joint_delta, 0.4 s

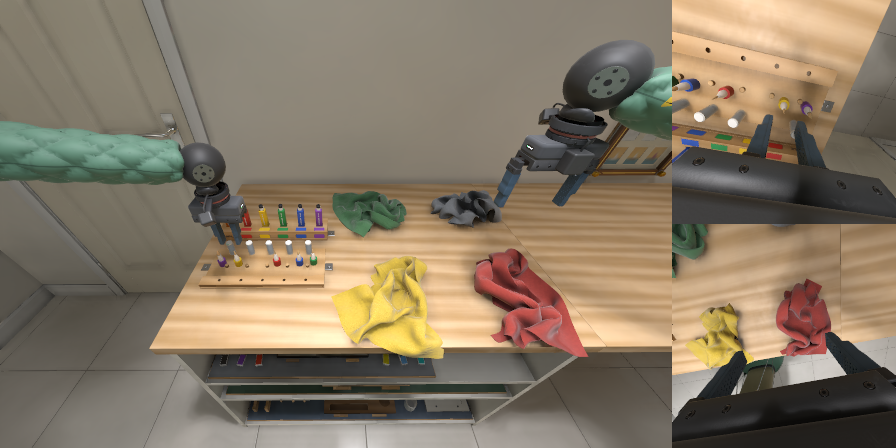R joints 104 78 -84 130 -75 103 -127, 536 -399 260, 0 0 -100, 0 -100 0, 110. L joints 119 56 -124 126 96 -73 62, 616 256 97, 1 0 -100, 4 100 0, 31. Torso joints 563. Base. Camera 145 -3 533, 77 -2 -64, -3 -100 0

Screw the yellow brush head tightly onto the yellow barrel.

L487502495505484511551500 B500500500
